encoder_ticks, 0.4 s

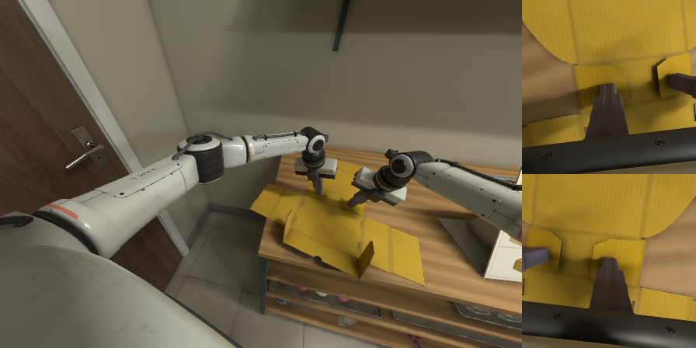R joints 84 12 -99 51 93 -57 41, 663 -61 845, 26 23 -94, -1 -97 -24, 0. L joints 78 12 -85 50 81 -63 39, 664 58 845, 26 -24 -94, -1 -97 24, 0. Torso joints 364. Base. Head 28 41. Camera 144 39 1341, 67 35 -66, 47 -89 0
2998,2189,919,2628,3102,1395,2513,0,2931,2183,1076,2611,2974,1328,2487,0,364,0,0,2048,2363,2515

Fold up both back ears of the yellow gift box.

3038,2292,947,2707,3144,1366,2477,0,2965,2283,1100,2690,3028,1298,2459,0,365,0,0,2048,2363,2515
